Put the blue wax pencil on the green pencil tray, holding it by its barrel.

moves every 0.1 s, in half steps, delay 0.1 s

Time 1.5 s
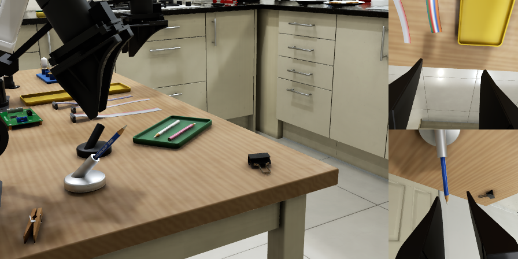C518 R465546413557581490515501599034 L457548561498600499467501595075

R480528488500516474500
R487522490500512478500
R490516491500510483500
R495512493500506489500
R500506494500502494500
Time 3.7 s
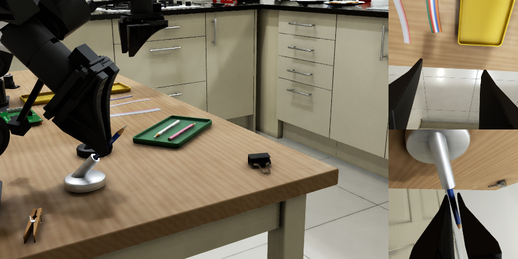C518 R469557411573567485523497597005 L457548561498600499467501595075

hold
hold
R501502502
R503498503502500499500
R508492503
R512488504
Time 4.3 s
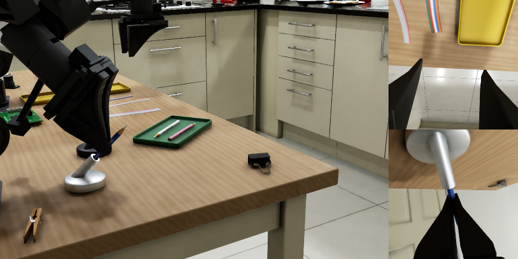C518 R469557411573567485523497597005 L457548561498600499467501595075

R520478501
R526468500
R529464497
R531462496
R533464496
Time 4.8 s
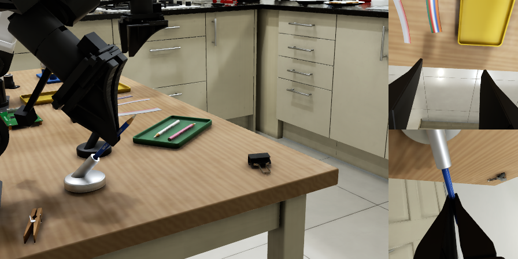C518 R474552409573567485523497597005 L457548561498600499467501595075

R533462497
R527470498
hold
R508490503
R506492504501498497500
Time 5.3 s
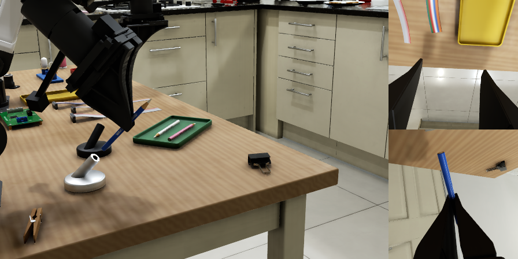C518 R478548407573567485523497597005 L457548561498600499467501595075

hold
hold
R507492517501492502500
R510490530497482508500
R514486546494474511500
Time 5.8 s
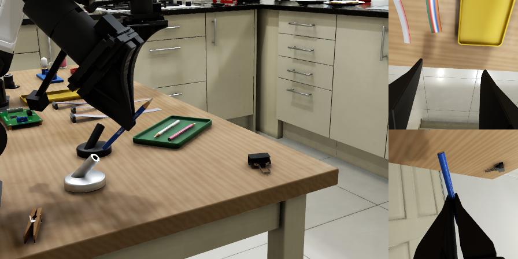C518 R479547410572569488517499598005 L457548561498600499467501595075

R515486559494470511500
R515490565494468513500
R516494567493466516500
R517496571491464516500
R517498575491466514500
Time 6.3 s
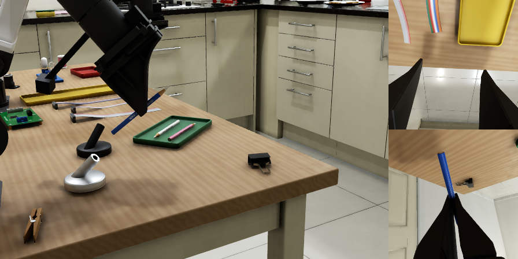C518 R483546424564577501490506599005 L457548561498600499467501595075

R514504578491466514500
R511508577491466516500
R511508577490464517500
R511508575490464517500
R508510574490464517500
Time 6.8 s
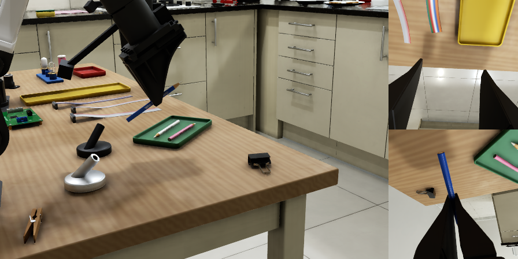C518 R486548443551585512461511591005 L457548561498600499467501595075

R505514571490466517500
R503518568490466517500
R504522565490466517500
R507522562488466520500
R508522557490466517500
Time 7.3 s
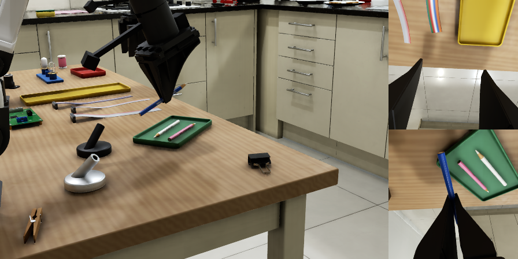C518 R488552459534592517436510576005 L457548561498600499467501595075

R508522553490464517500
R506526547490464517500
R504528542490466517500
R501528534490466517500
R498526529490468517500
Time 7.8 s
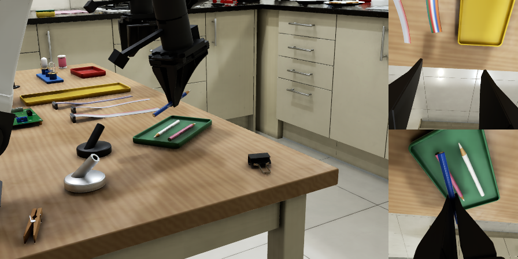C518 R490558470515597517414504551005 L457548561498600499467501595075

R498524522491472514500
R498522516494478511500
R497518510495484509500
R496512506
hold
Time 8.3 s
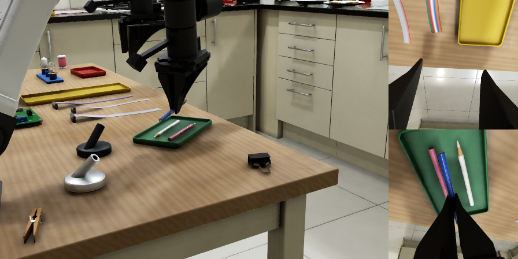C518 R490562473507599514408501540005 L457548561498600499467501595075

R497504503499498503500
hold
hold
R497520503497496499500
R497534503494494496500
R494542502
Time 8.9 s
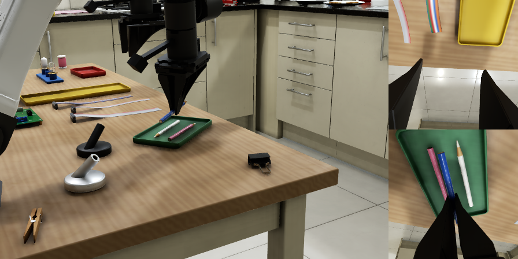C518 R490564473508599513408502538005 L457548561498600499467501595075

R493542499495496498500
R495538498496498500500
R497534497
R499528498
R499524498
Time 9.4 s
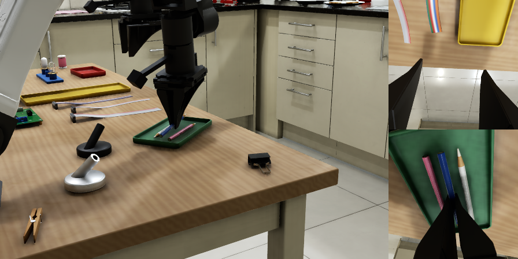C518 R490570473509599512407504537005 L457548561498600499467501595075

hold
hold
hold
R499514496496498501510
R499514496496498501505
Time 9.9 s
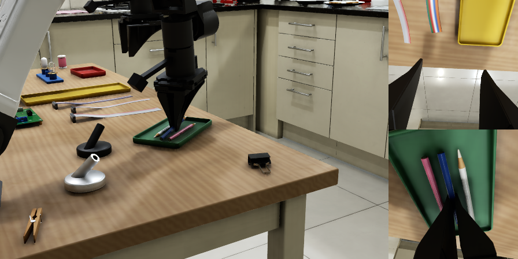C518 R490571474509599512407504537015 L457548561498600499467501595075

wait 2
R497506499498500501500
R499494503500500500500
R501484502501500497500
R501476504
R500462506
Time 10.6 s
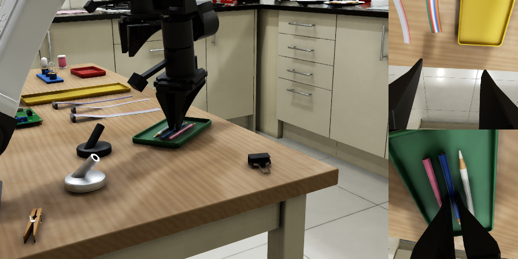C518 R490570473509599511407504537010 L457548561498600499467501595075

R500444506
R502442506
hold
hold
R501484504504500499500
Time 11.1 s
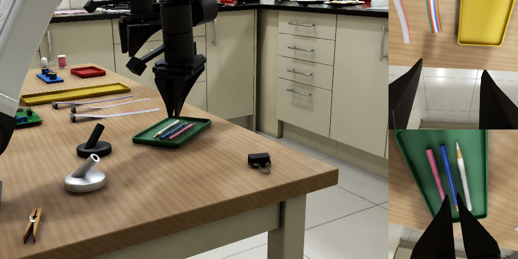C518 R490563474509599512407504537010 L457548561498600499467501595075

hold
R500486504
R496476501503500497540
R491456495504500499540
R487440490502500499540
R487430488504500499538
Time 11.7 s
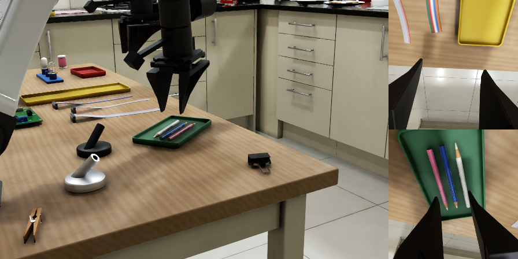C518 R488558472508599512407504537055 L457548561498600499467501595075

R489434489
R490440491
R494454496
hold
hold
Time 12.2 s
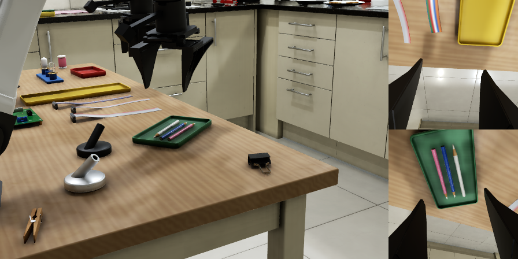C518 R487549470509599512407504537075 L457548561498600499467501595075

hold
hold
hold
hold
hold
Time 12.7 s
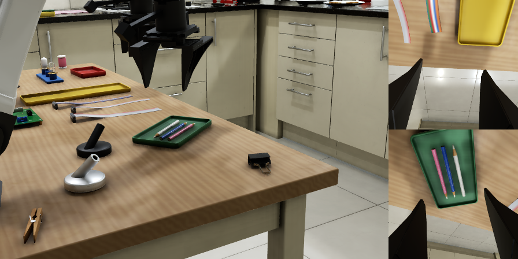C518 R486549470509599512407504537075 L457548561498600499467501595075

hold
hold
hold
hold
hold
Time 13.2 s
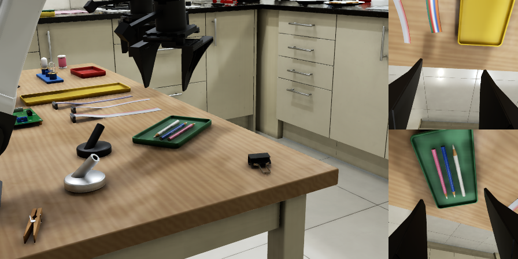C518 R486549470509599512407504537075 L457548561498600499467501595075

done
